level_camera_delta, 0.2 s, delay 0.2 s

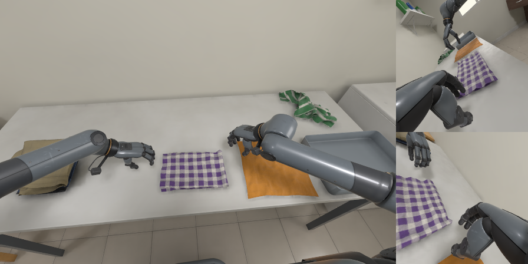R 163 561 409, 0 100 0, -60 -1 80, 46, tips 16 15 124, 26 78 125, 6 78 125, -15 78 121. L -224 617 369, 14 99 6, -94 16 -32, 46, tips 17 -15 123, 26 -78 125, 6 -78 125, -15 -79 121. Base. Head -7 49. Camera 1487, 0 75 66, 100 0 0

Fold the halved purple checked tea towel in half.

R500506473500475500492t501504500i500498500m500497499r500498500 L541484511498506507494t500497500i500502500m500502500r500502500 B500500500
